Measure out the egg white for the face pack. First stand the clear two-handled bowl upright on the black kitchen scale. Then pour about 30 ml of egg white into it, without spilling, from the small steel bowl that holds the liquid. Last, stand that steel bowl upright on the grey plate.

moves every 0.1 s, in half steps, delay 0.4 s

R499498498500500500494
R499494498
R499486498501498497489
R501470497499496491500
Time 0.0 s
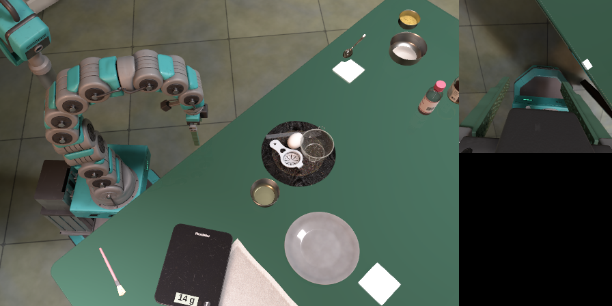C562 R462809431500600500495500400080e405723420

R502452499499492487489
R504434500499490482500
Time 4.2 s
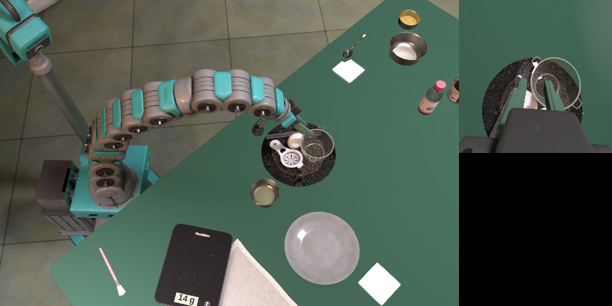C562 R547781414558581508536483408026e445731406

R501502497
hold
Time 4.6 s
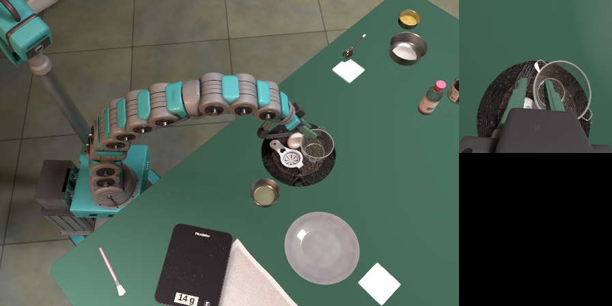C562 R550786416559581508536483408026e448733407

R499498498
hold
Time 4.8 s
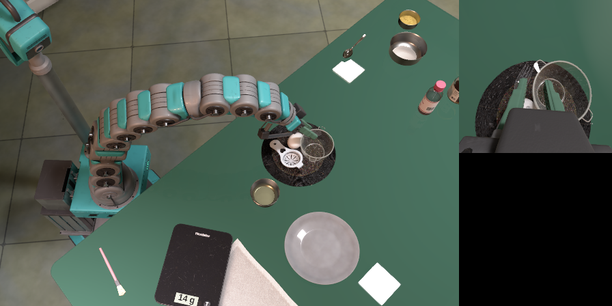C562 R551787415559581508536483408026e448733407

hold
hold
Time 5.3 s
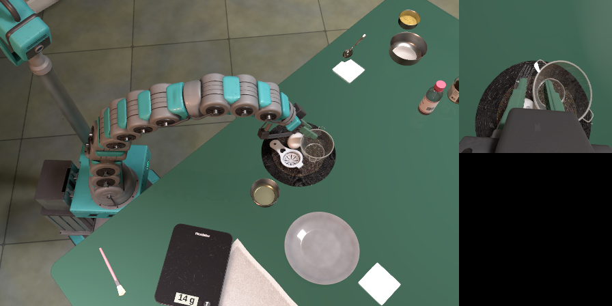C562 R551787415559581508536483408026e448733407

hold
R499498498500500500497
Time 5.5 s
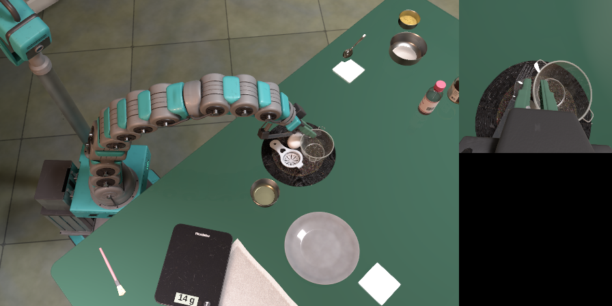C562 R551787415559581508536483408008e448733407

hold
hold
R497498499500500500506
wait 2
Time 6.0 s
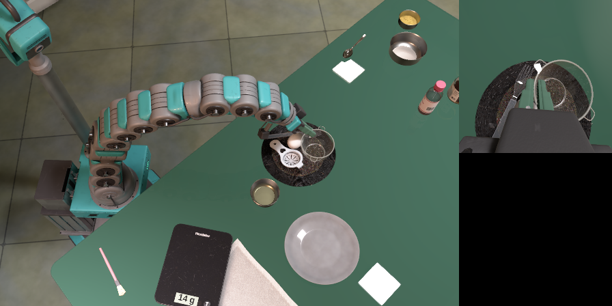C562 R551787415558581508536483408005e449733407

hold
hold
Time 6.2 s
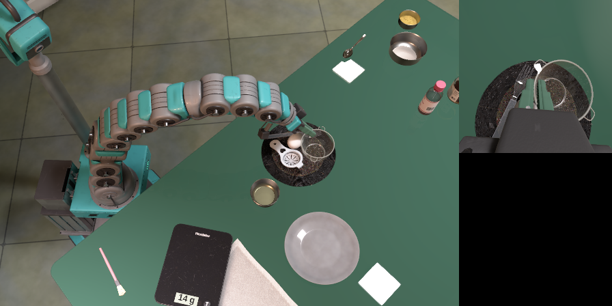C562 R551787415558581508536483408005e449733407

R499490498
R499480498
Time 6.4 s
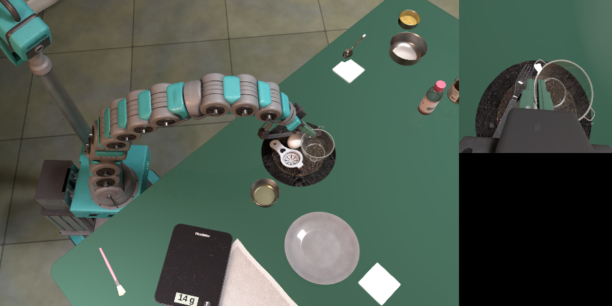C562 R551787415558581508536483408005e449733407

R497464499
R496448498
R493436492499502498500
R486438485
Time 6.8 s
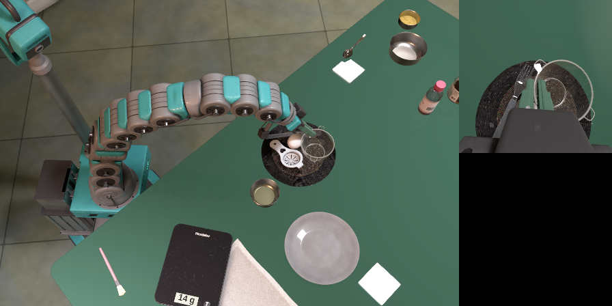C562 R551786415558581508536483408005e449733407

R472444468502506499500
R455462452502508499500
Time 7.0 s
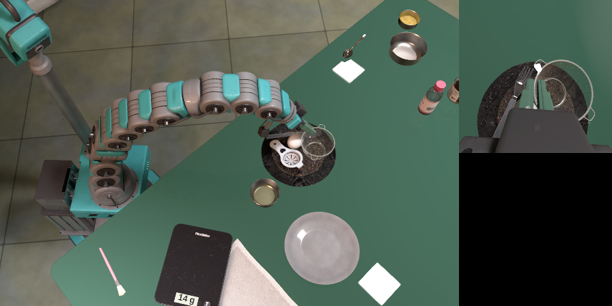C562 R550783415558581508536483408005e449733407

R439476436500510500500
R428492426498514501500
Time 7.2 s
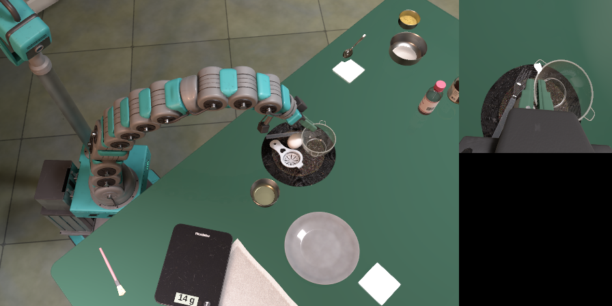C562 R550777415558581507535483408005e449731408

R424496422498516501500
R420498420501514502500
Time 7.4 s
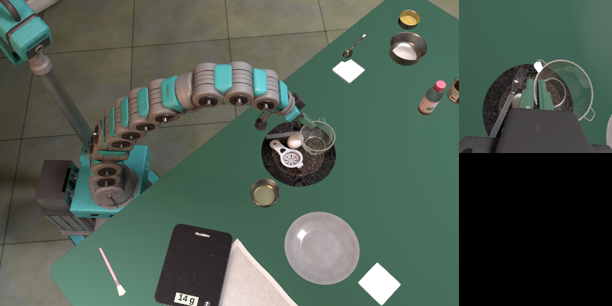C562 R547771412558581506534483407005e447729407

R422496419501514502500
R422500419499514503500
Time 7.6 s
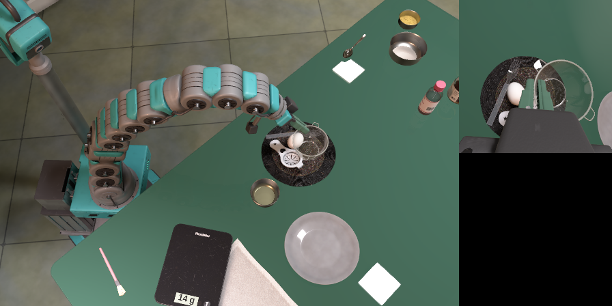C562 R543768407559580505531483407005e440726403

R422498419498516501500
R422502419501516502500
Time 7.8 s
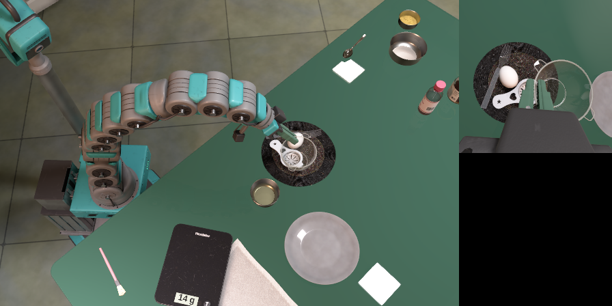C562 R533768397559580501525482405005e431724399

R423496420501514502500
R423498420498514501500
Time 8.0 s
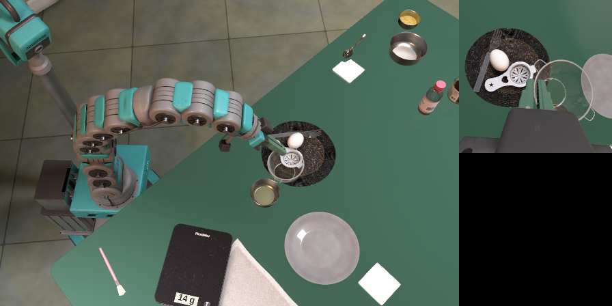C562 R524768388559580498520483403005e423722395

R421500421498514501500
R420498420499514503500
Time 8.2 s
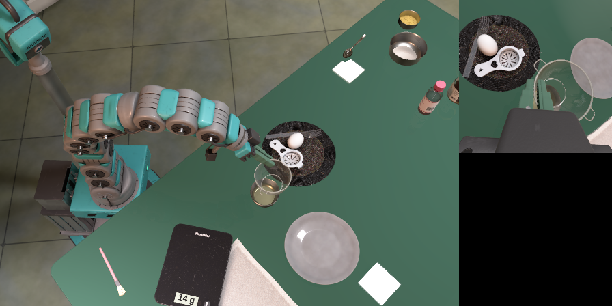C562 R516768379559580494514483403005e415721391

R423502420499516503500
R424508422500516500500
